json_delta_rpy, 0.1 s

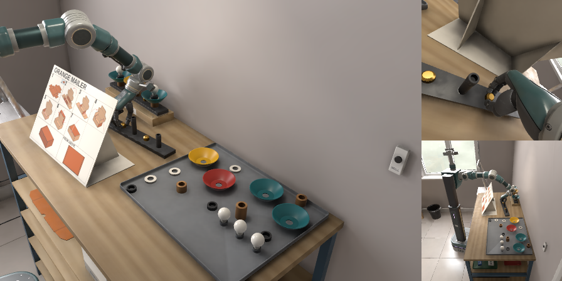R 126 -641 37, -1 0 -100, -18 98 0, 13, tips 16 33 124, 23 60 124, 6 62 125, -10 42 56, -22 42 51. Base. Camera -1230 -331 787, 76 -40 -52, -44 -90 3

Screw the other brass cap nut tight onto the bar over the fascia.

{"arm": {"position": {"x": 0.5, "y": 0.5, "z": 0.5}, "rotation": {"roll": 0.1, "pitch": -0.1, "yaw": -12.2}, "grip": 0.00}}
